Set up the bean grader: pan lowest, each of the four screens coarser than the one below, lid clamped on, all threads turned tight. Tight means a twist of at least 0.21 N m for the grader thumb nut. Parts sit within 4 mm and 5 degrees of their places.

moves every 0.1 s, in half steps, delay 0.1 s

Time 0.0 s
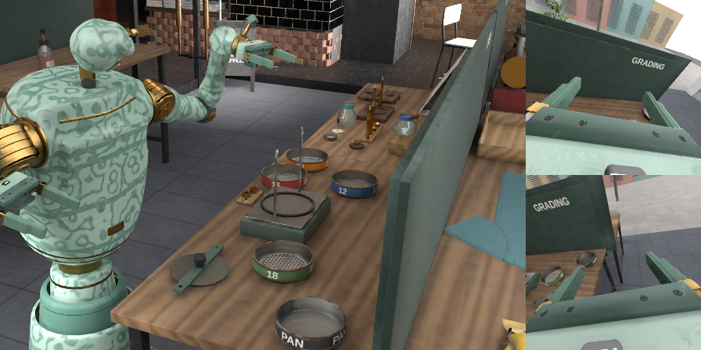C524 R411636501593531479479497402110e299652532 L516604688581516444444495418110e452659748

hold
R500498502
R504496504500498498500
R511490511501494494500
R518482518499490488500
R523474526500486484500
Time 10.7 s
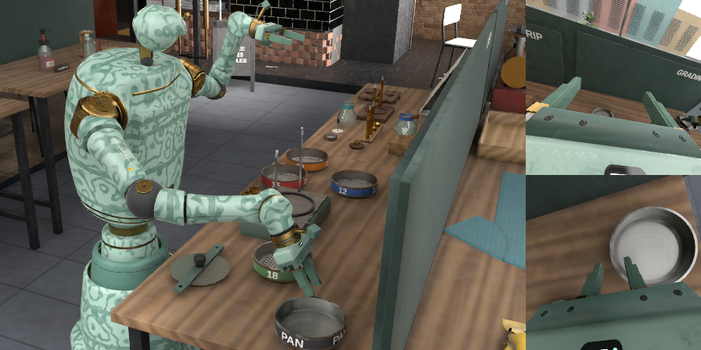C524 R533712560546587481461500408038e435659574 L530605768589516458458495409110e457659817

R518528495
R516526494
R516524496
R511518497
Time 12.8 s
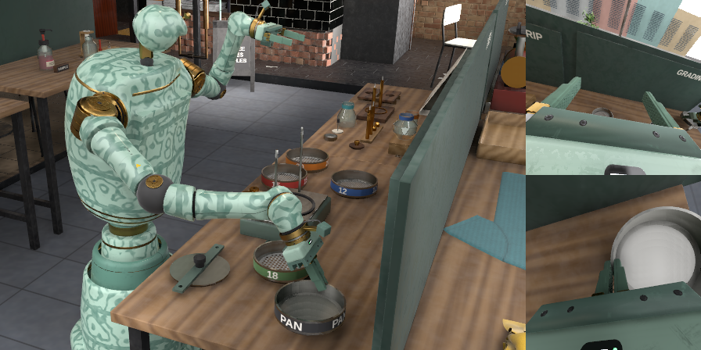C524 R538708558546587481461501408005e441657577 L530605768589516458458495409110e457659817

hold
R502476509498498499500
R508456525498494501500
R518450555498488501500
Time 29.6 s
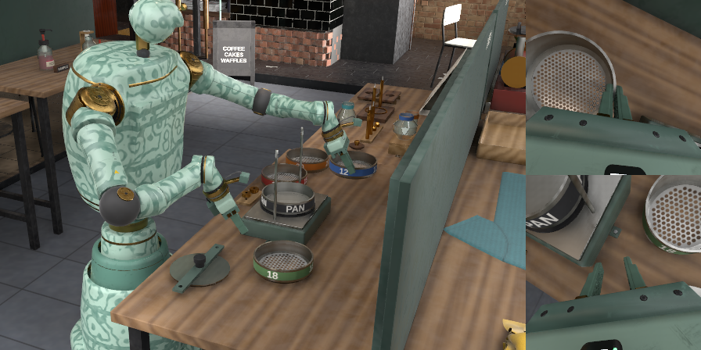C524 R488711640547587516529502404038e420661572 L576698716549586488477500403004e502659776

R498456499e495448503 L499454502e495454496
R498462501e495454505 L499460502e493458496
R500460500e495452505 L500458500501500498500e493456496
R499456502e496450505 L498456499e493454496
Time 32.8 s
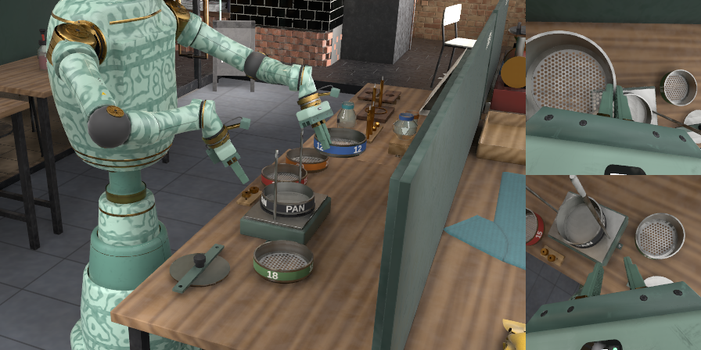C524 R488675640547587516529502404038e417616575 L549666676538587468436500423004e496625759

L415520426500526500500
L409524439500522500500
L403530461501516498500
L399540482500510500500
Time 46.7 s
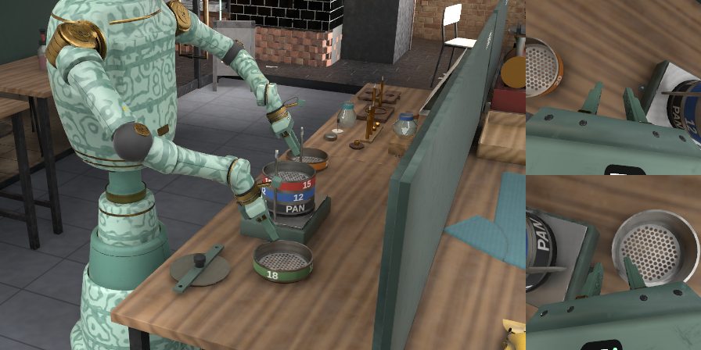C524 R511710627550586507512500401038e426631592 L534692738550587493487499401038e475623802

L529552599502478501500
L527552597501478498500
L526550594501480498500
L523544583500482500500
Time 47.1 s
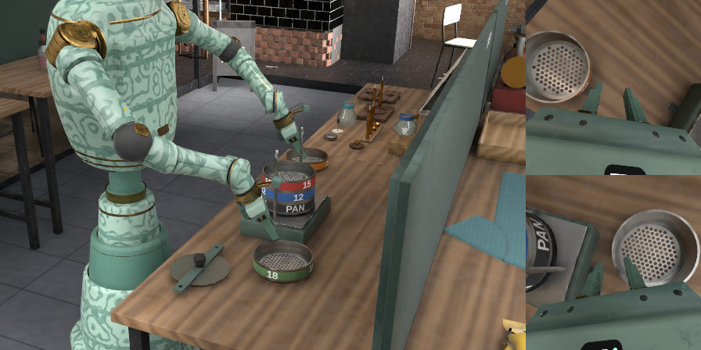C524 R511710627550586507512500401038e426631592 L540703758550586501503500400038e472621806

L517534565500486500500
L510520540500492500500
L503508518
hold
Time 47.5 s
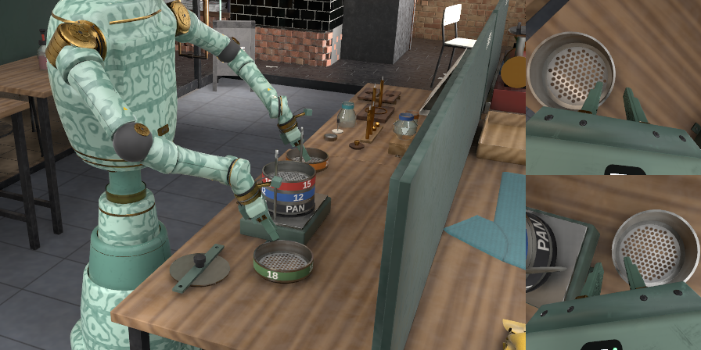C524 R511710627550586506512500401038e426631592 L544709770550586505512499401038e470622807

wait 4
L499500498
hold
hold
L500498500
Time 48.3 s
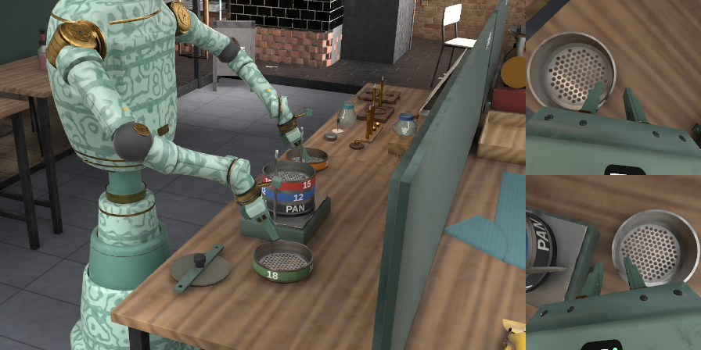C524 R511710627550586506512500401038e426631592 L544709770550586505512499401038e470622806

hold
R500502500
R504512501
R510522503
R512528501500502500500
R512528501
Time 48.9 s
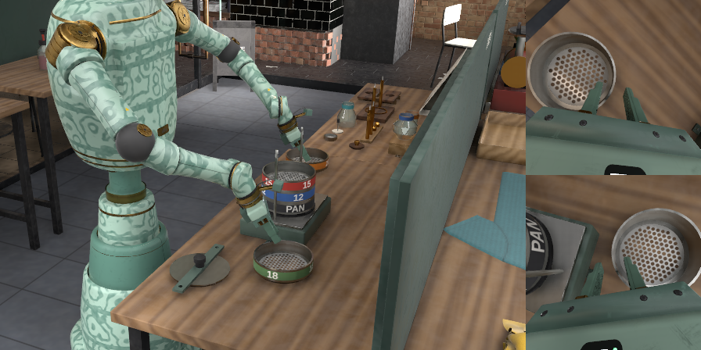C524 R512714627550586506512500401038e427632593 L544709770550586505512499401038e470622806

R510528501
R510524503
hold
R502502501
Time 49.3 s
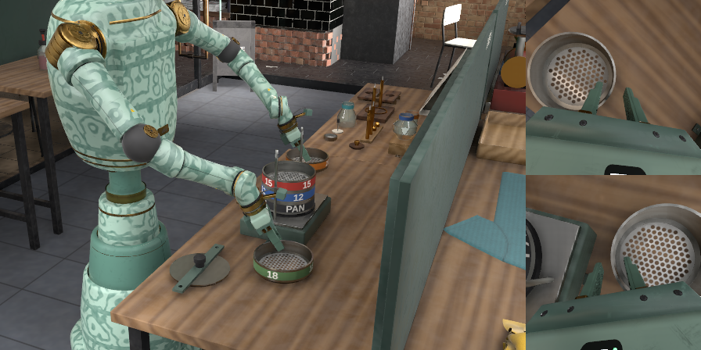C524 R514719628550586506512500401038e430634599 L544709770550586505512499401038e470622806

hold
R501500498498500501462
hold
R500498500500500500500
hold
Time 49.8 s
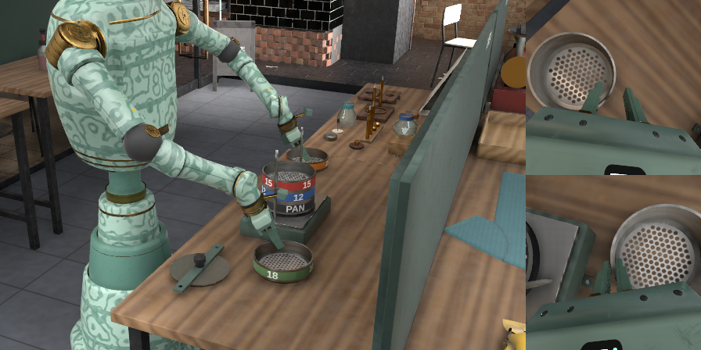C524 R515719628549587505512499401005e430634600 L544709770550586505512499401038e470622806

R498494499
R498476499
R500454500
R500444500
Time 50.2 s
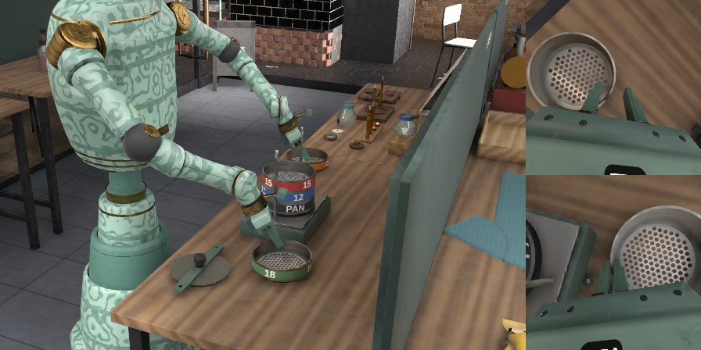C524 R514718628549587506512500401005e430634598 L544709770550586505512499401038e470622806

R499448502
R500468500
R500488500
hold
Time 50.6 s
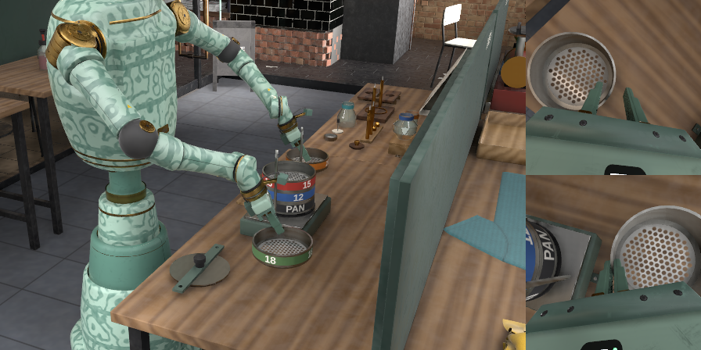C524 R514708628550587506512500401005e429630593 L544709770550586505512499401038e470622806

hold
R502474501
R508446500498496499500
R523420498498492499500
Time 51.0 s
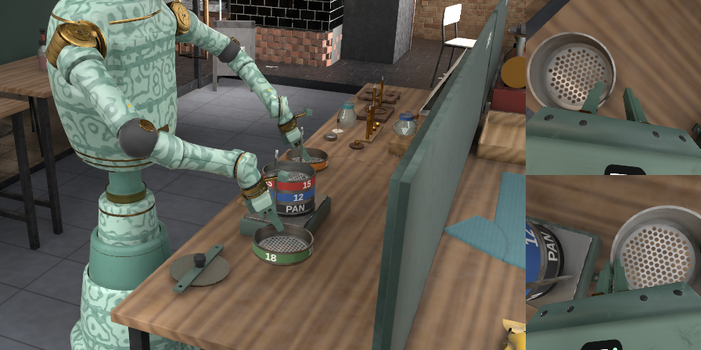C524 R515705628550587506512500401005e429629593 L544709770550586505512499401038e470622806

R537408500500488500500
R545398502500486500500
R548396507498484499500
R547400519498482499500
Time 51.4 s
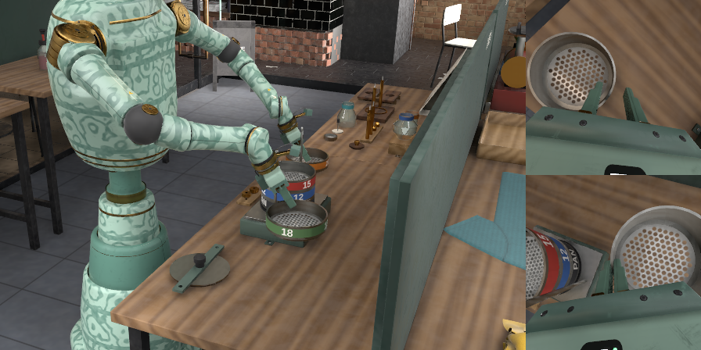C524 R523686628549587510520500402005e433620590 L544709770550586505512499401038e470622806

R544406535500484500500
R535418560500486500500
R523436583499488498500
R511460601499490498500
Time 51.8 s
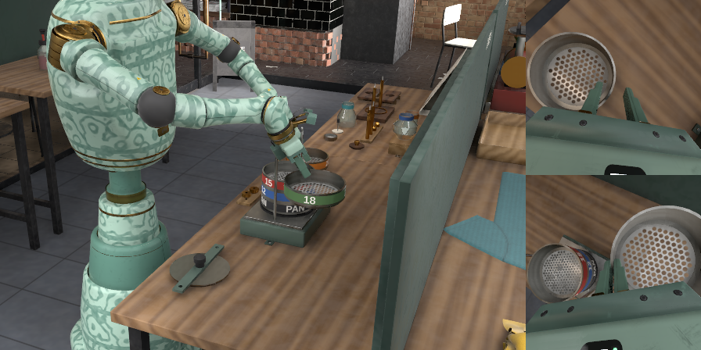C524 R531668637547587516531500405005e441610593 L544709770550586505512499401038e470622806

R505478609498490499500
R502492613500490500500
R500500612500490500500
R496506611498490499500
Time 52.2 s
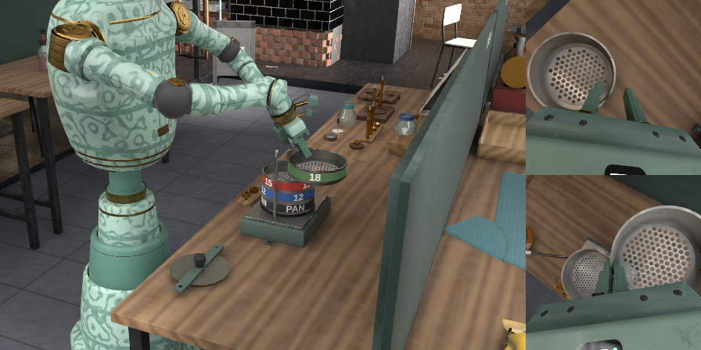C524 R533664660546587519538500407005e449608604 L544709770550586505512499401038e470622806

R488508611499490498500
R471508606501492498500
R453506595500494500500
R430506574
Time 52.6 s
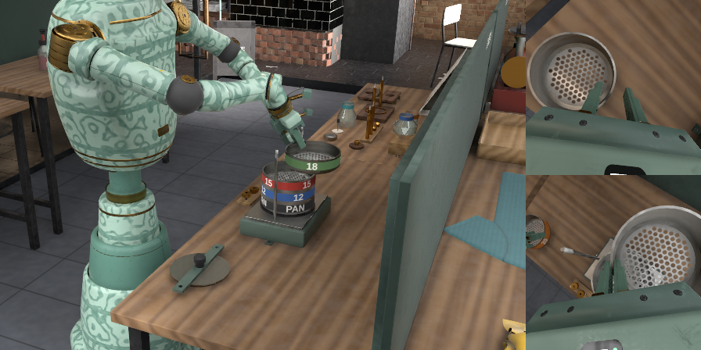C524 R529666682545587522544500410005e453610618 L544709770550587505512499401038e470622806

R419508552
R437520526500498500500
R464530511
R485524500
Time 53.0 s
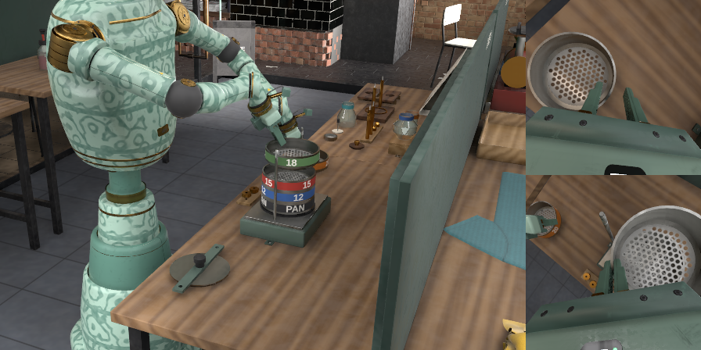C524 R515669692545587522545500411005e453612618 L543709770550586505512499401038e470622806

hold
R498500499
hold
R500500500
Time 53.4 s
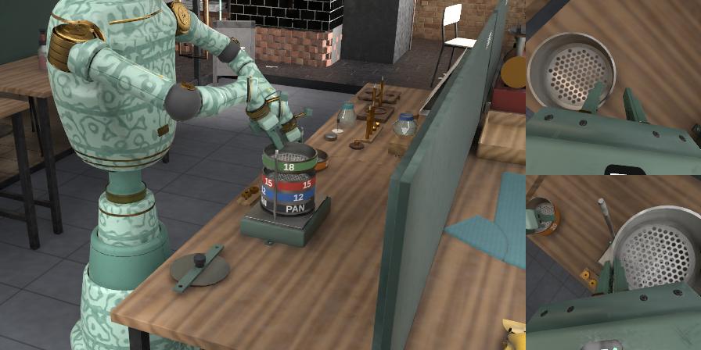C524 R514672692544587523545500411005e452614618 L544709770550586505512499401038e470622806

R499510498
R497520497
R497522497
R498520499
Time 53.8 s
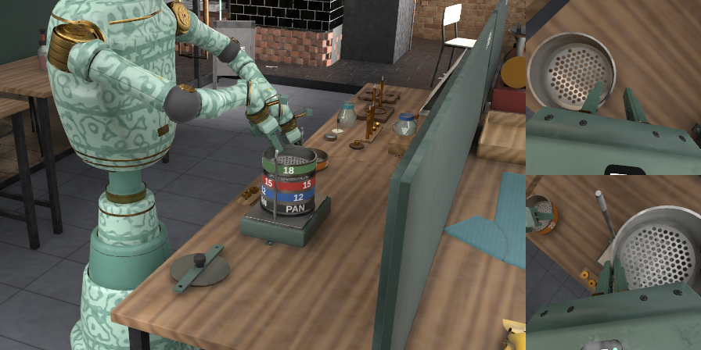C524 R514675692544587523545500411005e452615618 L544709770550586505512499401038e470622806

R498518499
R500516500
hold
hold
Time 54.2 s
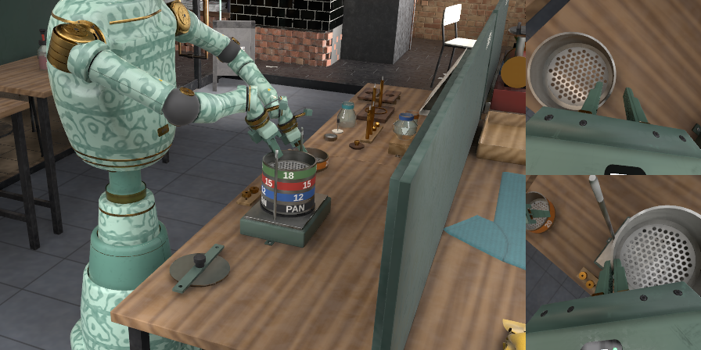C524 R514678692545587522545500411005e451618619 L544709770550586505512499401038e470622806

hold
R498504499500500500527
hold
hold
hold
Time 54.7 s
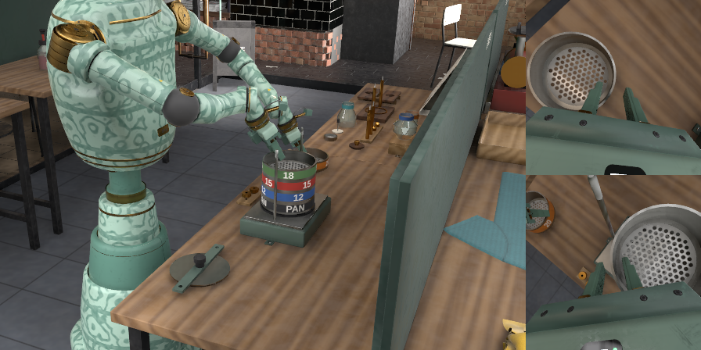C524 R514679692545587522545500411032e451618619 L544709770550586505512499401038e470622806

R498486501 L502504501
R498462501 L508516500502498501500
R491444487500504500500 L513526499
R479440465500508500500 L515528500
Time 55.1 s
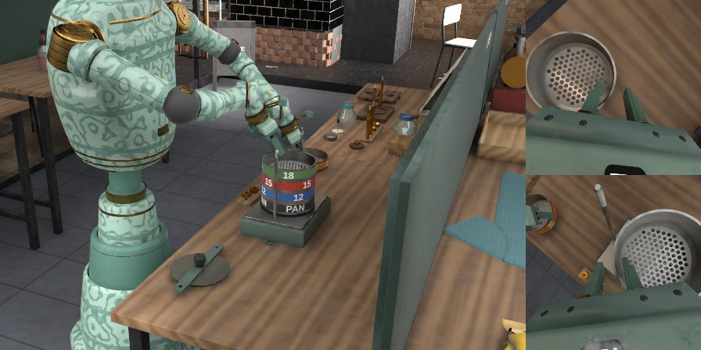C524 R514674692545587522545500411032e451616618 L545711770550587506512500401038e471623805

R460456441500512500503 L515526500
R447482423500516500500 L515524500
R439502413499520502504 L511518499500500500462
R438514408499520502500
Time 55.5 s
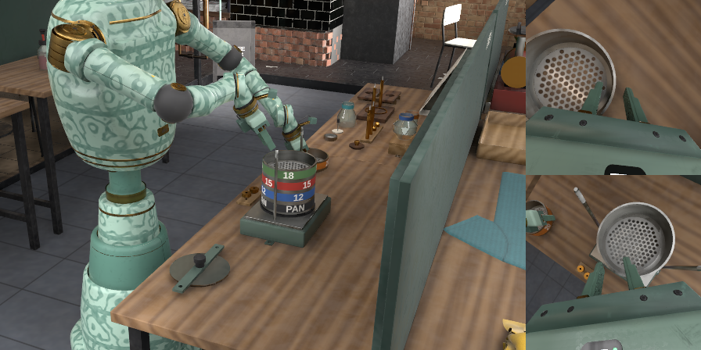C524 R505667679547586518536500407039e448612606 L548717770550587506513500401038e472628801

R438522408499520502505
R438528408499520502500
R440534411500520500504
R442542411498520499500
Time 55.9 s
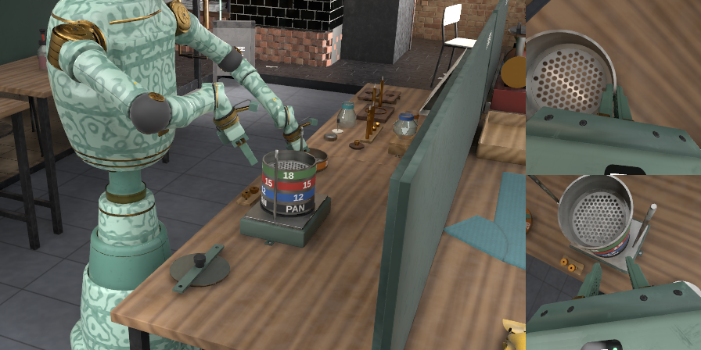C524 R493671660549587511522500402048e437613590 L548718770549587506512500401004e473628800

R445548414498520501505 L499486502
R448556419499518502500 L499462502
R449560422500518500505 L499446502
R451562422500518500500 L500444500
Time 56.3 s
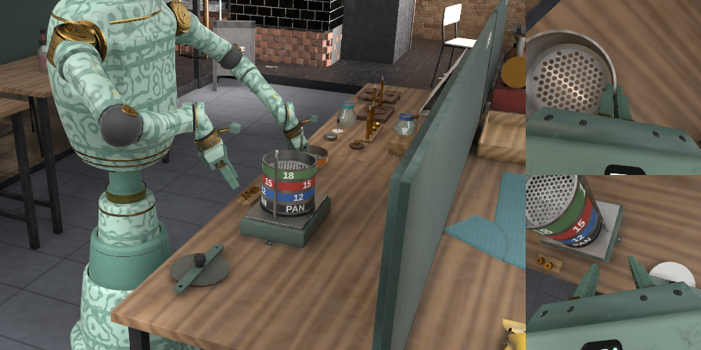C524 R482681643550587504509500400058e422617579 L548713770549587506513500401005e472626802

R452562420500518500500 L501458498
R452560420500518500500 L502478501
R450558420500518500500 L500494500
R448554419498518499500
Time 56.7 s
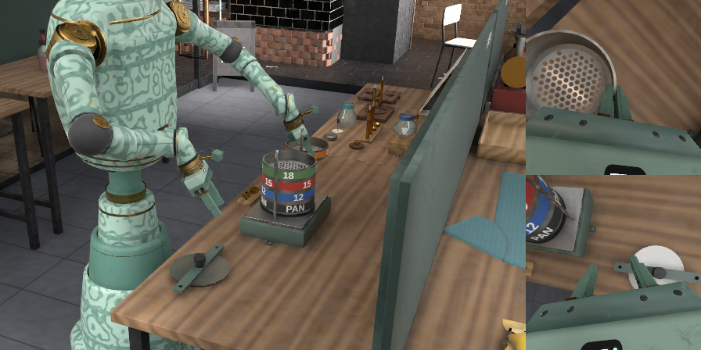C524 R471694626550587498496500400058e407620572 L548706770549587506512500401005e472622805

R448552419498518499500
R451552422500518500500
R458546434500514500500
R468536450500512500500
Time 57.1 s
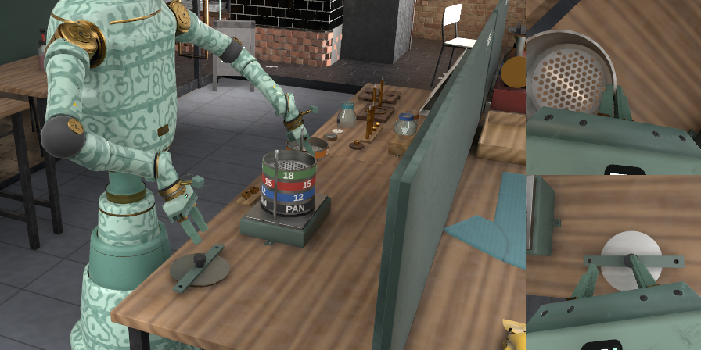C524 R461705610549587491483500401058e393620569 L548706770549587506512500401005e472622805

R479522469 L500498500502500499500
R491510487
L500498500502500501500
R500500500
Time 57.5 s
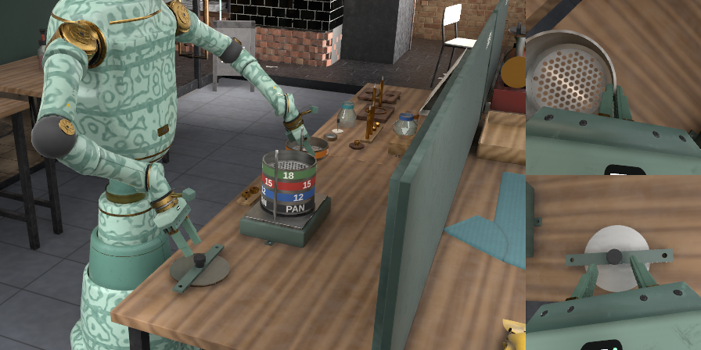C524 R458710604549587489479500402058e388620568 L548706770550586506512500401005e472622805

hold
L497486497
L493462490500502500500
L483440470500506500500
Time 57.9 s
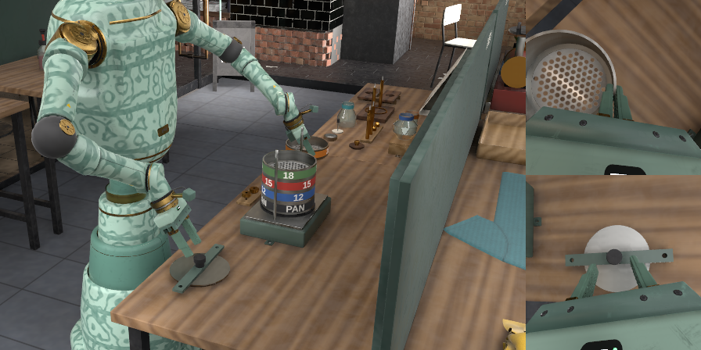C524 R458710604549587489479500402058e388620568 L548705769549587507512500401005e473621805

L471430446502510501500
L462428427502512501500
L460428418500514500500
L459428416500516500500
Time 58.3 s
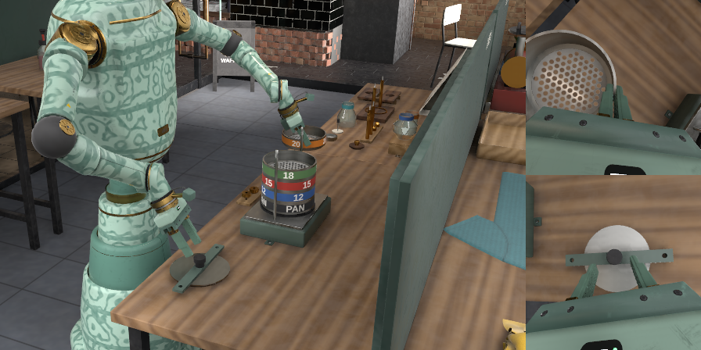C524 R458710604549587489479500402058e388620568 L542690758550587504506501400005e473616808

L457428415500516500500
L457428415500516500500
L459428416500516500500
L459428416500516500500
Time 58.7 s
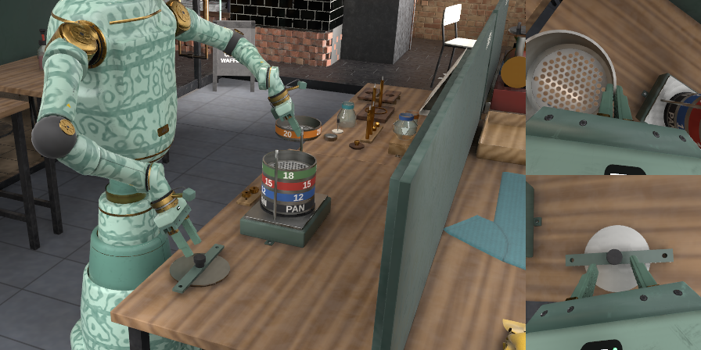C524 R458710604549587489479500402058e388620568 L533676741550587498494501400005e475615807

L459426416500516500500
L459426416500516500500
L459426416500516500500
L458430414500516500500
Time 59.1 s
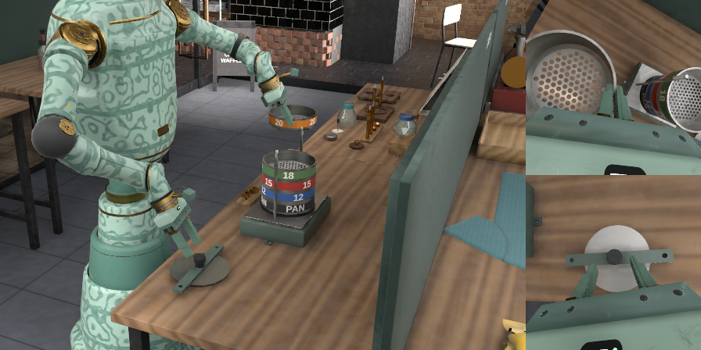C524 R458710604549587489479500402058e389620568 L525661724549587493484501401005e481618800

L456436411500518500500
L453444406500518500500
L451454401500518500500
L452464397500518500500
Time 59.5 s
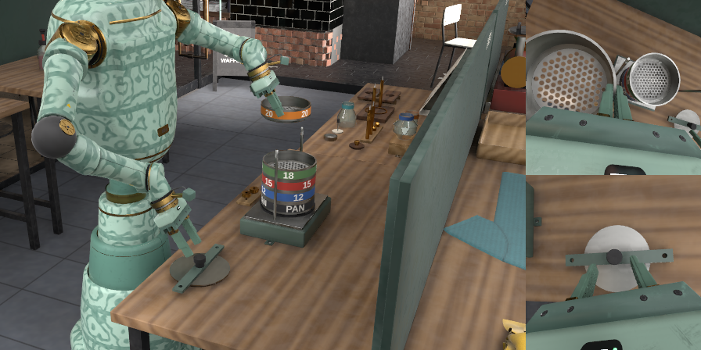C524 R458710604549587489479500402058e389620568 L515649705548587487472501404005e491620785

L452476395500518500500e534504393
L453486393500518500500e524510392
L455496392500520500500
L470510392500524500500
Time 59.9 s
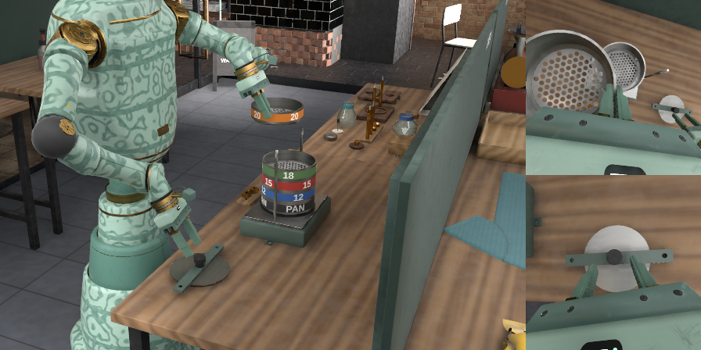C524 R458710604549587489479500402058e389620568 L506645683546587481460501408005e498620762

L488524393500530500500
L512542410500532500500
L537558434498534499500
L544562460498530499500
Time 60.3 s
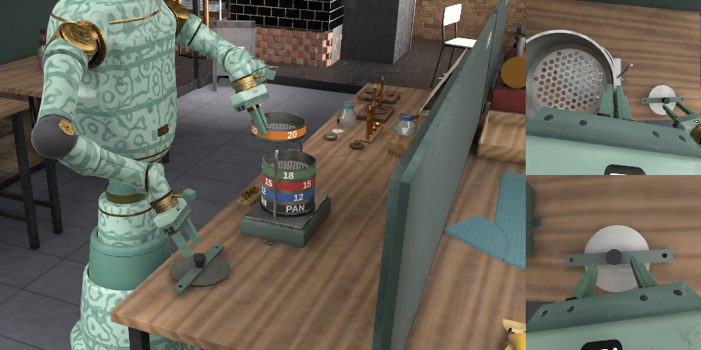C524 R458710604549587490479500402058e389620568 L505651662540587472441501419005e496627745

L531558484499518498500
L515540498
L506518502501502498500
L501504502
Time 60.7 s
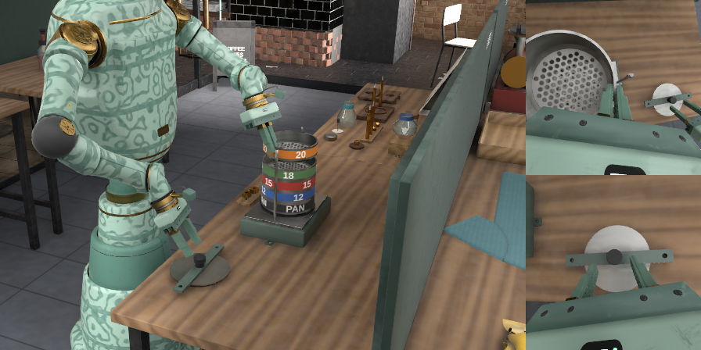C524 R458710604549587490479500402058e389620568 L511662658537587466432500426005e492632746

hold
hold
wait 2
L501498504
hold
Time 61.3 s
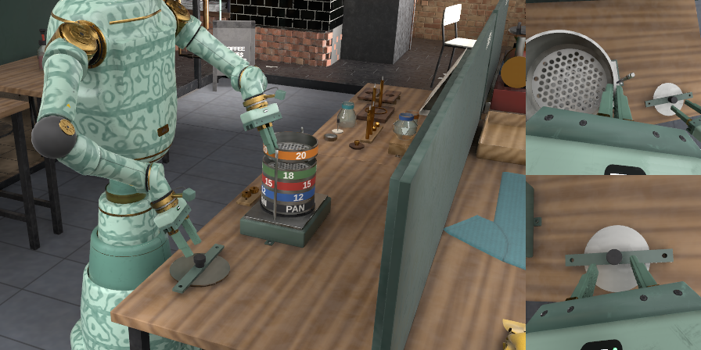C524 R458710604549587490479500402058e388620568 L511662658536587466432500427005e492633747

hold
hold
L496510501
L494522500
L494524500
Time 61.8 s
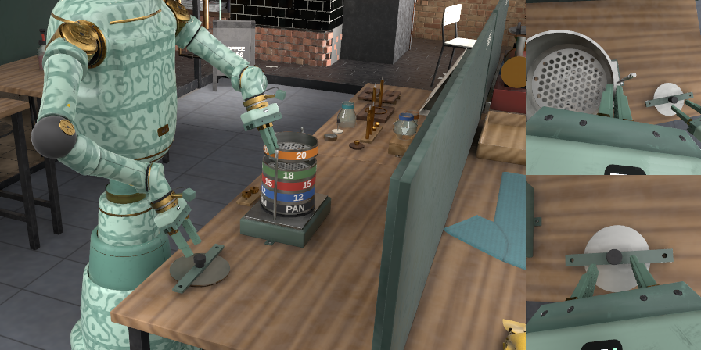C524 R458710604549587490479500402058e388620568 L511663659536587466432500427005e492633747

L498520501
L498518501
L499516502e491514504
hold
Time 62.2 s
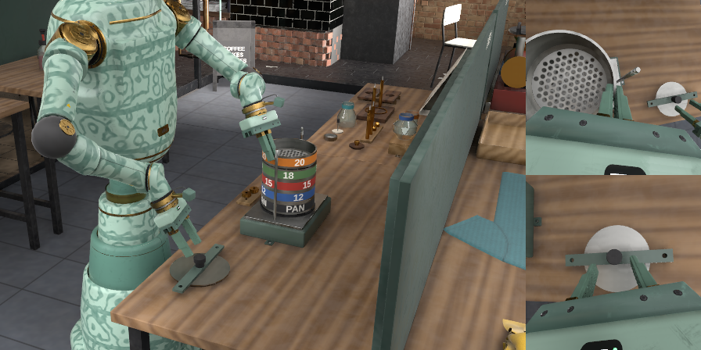C524 R458710604549587490479500402058e388620568 L510668659536587467432500427005e490635748

hold
hold
L499506502500500500527
hold
